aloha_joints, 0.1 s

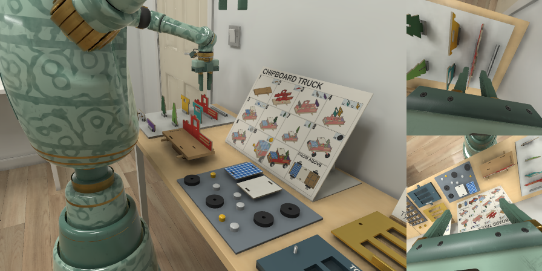R joints 135 38 -94 106 -98 125 -153, 383 -153 461, 0 0 -100, 0 100 0, 110. L joints 92 59 -103 95 113 -89 -18, 483 354 133, 0 0 -100, 99 16 0, 26. Torso joints 357. Base. Camera 79 -873 450, 28 88 -39, 95 -31 0
[1.613, 1.026, -1.790, 1.649, 1.973, -1.558, -0.319, 0.24, 2.355, 0.656, -1.646, 1.846, -1.717, 2.177, -2.678, 1.00, 0.357, 0.000, 0.000, 0.000]

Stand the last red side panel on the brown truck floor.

[1.600, 1.023, -1.790, 1.644, 1.960, -1.544, -0.325, 0.24, 2.355, 0.656, -1.646, 1.846, -1.717, 2.177, -2.678, 1.00, 0.357, 0.000, 0.000, 0.000]
